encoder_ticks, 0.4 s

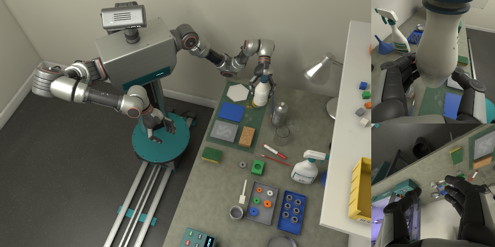R joints 141 24 -129 109 -65 45 137, 516 -50 321, 38 23 -89, -40 91 6, 48, tips 0 -34 145, 23 32 147, 0 32 147, -23 32 147. L joints 7 34 43 134 81 -96 76, 488 466 274, 75 -48 -45, -54 -84 0, 59, tips 0 42 145, 23 -32 146, 0 -35 147, -23 -33 147. Torso joints 636. Base. Camera 1265 -165 1551, -52 15 -84, 41 91 -9
3653,2316,576,3287,1304,2564,3609,48,0,-34,145,23,32,147,0,32,147,-23,32,147,2128,2436,2540,3569,2975,956,2911,59,0,42,145,23,-32,146,0,-35,147,-23,-33,147,636,0,0,2048

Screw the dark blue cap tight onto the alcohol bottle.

3653,2316,576,3287,1304,2565,3610,48,0,-34,145,23,32,147,0,33,147,-23,33,146,2049,2467,2661,3474,3019,965,2814,44,0,17,140,23,-20,144,0,-21,144,-23,-20,144,636,0,0,2048
